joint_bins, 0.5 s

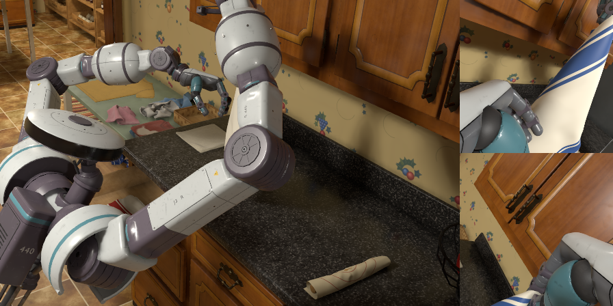R joints -4 145 93 88 101 -75 25, 679 -39 1498, 35 4 -93, 78 54 32, 0, tips 20 49 154, 30 64 155, 6 59 153. L joints -18 118 79 113 138 -42 41, 626 75 1271, -29 -78 -56, -92 38 -5, 31, tips 21 -32 153, 30 -83 155, 6 -83 154. Torso joints 299. Base. Camera -306 -1171 1957, 55 68 -47, 79 -60 6

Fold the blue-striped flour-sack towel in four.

130 129 127 132 125 129 121 0 128 128 128 128 128 128 128 128 128 128 124 131 118 136 115 118 66 128 128 128 128 128 128 128 128 128 128 128 128 128
